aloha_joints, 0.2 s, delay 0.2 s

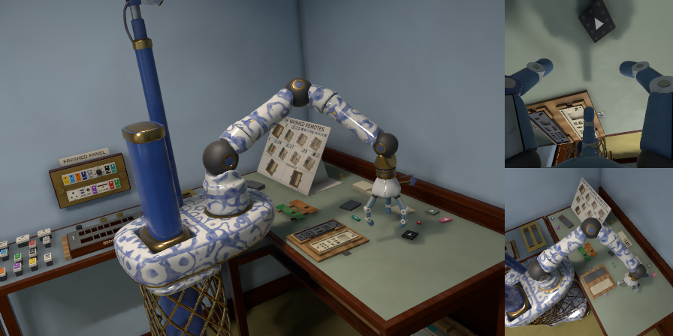R joints 0 60 -52 94 56 56 71, 473 -287 76, -1 1 -100, -81 -59 0, 94, tips 0 -60 147, 46 27 147, -45 26 147. Torso joints 584. Base. Camera -507 -1152 760, 48 81 -34, 83 -54 -13
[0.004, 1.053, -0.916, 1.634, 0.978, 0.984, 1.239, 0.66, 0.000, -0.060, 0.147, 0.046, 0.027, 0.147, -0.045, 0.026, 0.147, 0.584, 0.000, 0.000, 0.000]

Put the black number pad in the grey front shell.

[0.104, 1.260, -0.961, 1.235, 1.038, 1.140, 1.754, 0.44, 0.000, -0.046, 0.147, 0.031, 0.018, 0.137, -0.031, 0.018, 0.137, 0.584, 0.000, 0.000, 0.000]
